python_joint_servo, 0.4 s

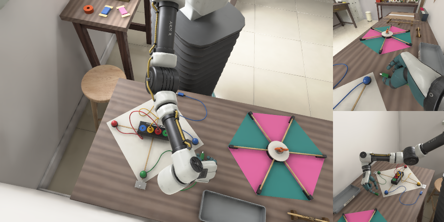R joints 43 29 55 72 -102 -41, 502 -323 41, -42 40 -81, 70 71 -1, 15, tips 15 26 124, 15 68 125, 6 43 74, -10 40 66, -21 40 60. Torso joints 290. Base. Camera 573 -569 785, -37 28 -89, 54 84 4
arm.servo_j([0.758, 0.512, 0.954, 1.256, -1.780, -0.713])
arm.gripper.move(0.015)
arm.move_thumb(0.015, 0.026, 0.124)
arm.move_index(0.015, 0.068, 0.125)
arm.move_middle(0.006, 0.043, 0.074)
arm.move_ring(-0.010, 0.040, 0.066)
arm.move_little(-0.021, 0.040, 0.060)
torso.move(0.290)
base.move(0.000, 0.000, 0.000)

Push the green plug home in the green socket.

arm.servo_j([0.750, 0.512, 0.960, 1.256, -1.777, -0.714])
arm.move_thumb(0.015, 0.025, 0.124)
arm.move_middle(0.006, 0.044, 0.074)
arm.move_little(-0.021, 0.040, 0.059)
